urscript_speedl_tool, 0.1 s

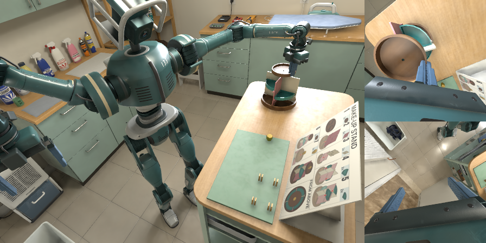R -420 394 308, 0 100 0, 79 0 61, 110. L 466 595 957, 0 100 0, 33 0 -95, 2. Base. Camera 1667, -10 65 75, 99 14 0

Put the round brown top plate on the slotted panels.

speedl(in_tool([0.000, 0.000, 0.000, 0.00, 0.00, 0.00]), a=5) # right
rq_move(0) # right
speedl(in_tool([0.000, 0.004, 0.028, 0.00, 0.00, 0.00]), a=5) # left
rq_move(255) # left
set_base([0.000, 0.000, 0.00])
